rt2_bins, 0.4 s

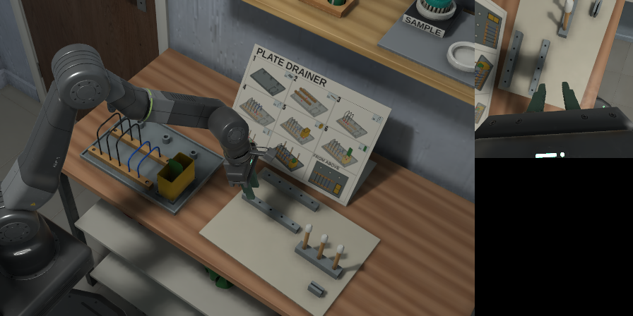R 486 -414 169, 10 -29 -95, -95 -31 0, 29. Base. Camera -339 -870 1429, 54 33 -77, 56 -83 4

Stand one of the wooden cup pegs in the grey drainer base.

0 132 53 137 124 126 157 187 128 128 128
